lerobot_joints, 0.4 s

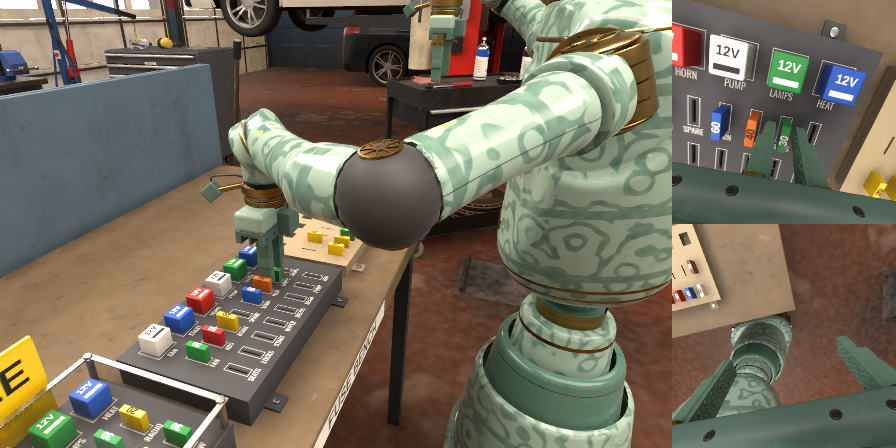R joints 142 61 -101 132 -98 119 -150, 331 -241 300, 0 0 -100, 0 -100 0, 110. L joints 78 58 -77 102 111 -106 77, 486 314 57, 0 0 -100, 0 -100 0, 20. Torso joints 288. Base. Camera 172 838 427, 33 -84 -43, -93 -36 -1
{"right_j1.pos": 141.7, "right_j2.pos": 61.2, "right_j3.pos": -101.0, "right_j4.pos": 131.8, "right_j5.pos": -97.7, "right_j6.pos": 118.8, "right_j7.pos": -149.8, "right_grip.pos": 100, "left_j1.pos": 77.8, "left_j2.pos": 57.8, "left_j3.pos": -76.5, "left_j4.pos": 102.5, "left_j5.pos": 111.5, "left_j6.pos": -106.2, "left_j7.pos": 77.2, "left_grip.pos": 18, "t1.pos": 288.4, "forward.pos": 0.0, "left.pos": 0.0, "turn_left.pos": 0.0}

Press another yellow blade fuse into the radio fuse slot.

{"right_j1.pos": 141.7, "right_j2.pos": 61.2, "right_j3.pos": -101.0, "right_j4.pos": 131.8, "right_j5.pos": -97.7, "right_j6.pos": 118.7, "right_j7.pos": -149.8, "right_grip.pos": 100, "left_j1.pos": 79.3, "left_j2.pos": 58.0, "left_j3.pos": -76.5, "left_j4.pos": 102.9, "left_j5.pos": 113.4, "left_j6.pos": -107.8, "left_j7.pos": 78.1, "left_grip.pos": 18, "t1.pos": 288.4, "forward.pos": 0.0, "left.pos": 0.0, "turn_left.pos": 0.0}
